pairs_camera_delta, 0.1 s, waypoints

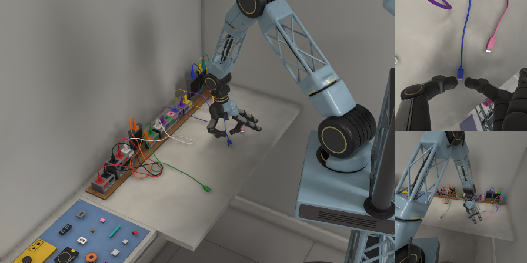R 127 12 2309, 18 78 60, 97 -25 2, 14, tips 0 -20 157, 30 125 157, 0 17 160, -30 125 157. Base. Camera 2290, -2 -79 -61

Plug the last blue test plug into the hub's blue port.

position x=+2 y=+5 z=+20 rotation rx=+0.1 ry=-0.4 rz=+0.1 grip=-1 thumb thumb_x=+0 thumb_y=+0 thumb_z=+0 index index_x=+0 index_y=+0 index_z=+0 middle middle_x=+0 middle_y=+1 middle_z=+0 ring ring_x=+0 ring_y=+0 ring_z=+1 | base forward=+0 left=+0 turn_left=+0.0
